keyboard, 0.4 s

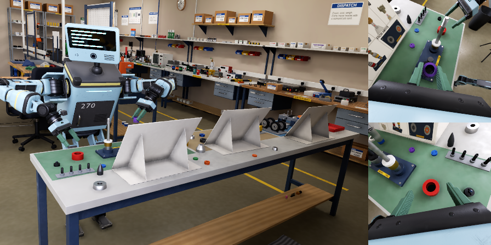R -529 531 1469, 67 73 -15, -22 0 -98, 84. L -235 428 1666, -46 73 -51, -74 0 67, 32. Base. Camera 1438, 2 25 97, 100 -9 0

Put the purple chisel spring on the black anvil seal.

R> d2 f6 s1 L> a6 s5 x32
